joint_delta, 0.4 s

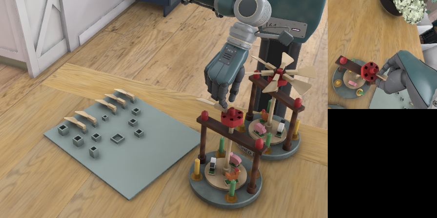R joints 111 31 -98 109 -103 91 -83, 523 -36 263, -10 5 -99, 93 -35 -11, 4, tips 15 32 124, 16 60 125, 7 43 74, -10 40 66, -22 40 59. Torso joints 639. Base. Camera 1322 144 869, -72 -32 -62, -40 92 0

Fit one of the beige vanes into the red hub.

R519534513506520512466507t500497500i499507501r500500500l500500499 B500500500
